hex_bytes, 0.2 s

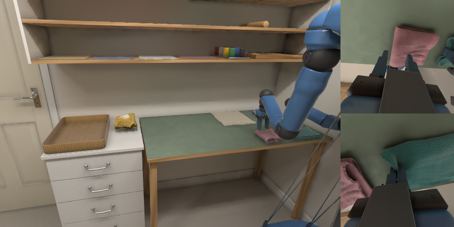R 822 603 1212, 8 100 2, 98 -8 21, 7. L 626 536 1163, 10 99 2, 97 -11 20, 45. Base. Camera 620, 1 36 93, 100 -2 0

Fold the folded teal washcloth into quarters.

7FE7EB77182F839802ED580080080080080080084E800800800
